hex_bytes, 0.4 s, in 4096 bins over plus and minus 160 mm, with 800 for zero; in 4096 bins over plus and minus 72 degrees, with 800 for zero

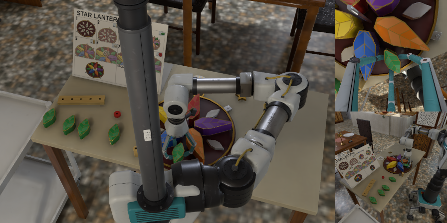R -15 1266 823, -1 100 -1, 22 -1 -97, 46, tips 0 -28 199, 26 15 199, -25 15 200. Base. Camera 1304, -3 78 63, 100 4 0

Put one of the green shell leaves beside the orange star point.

801801818800800800B7D8007BD80986E8438187B3814812800800800
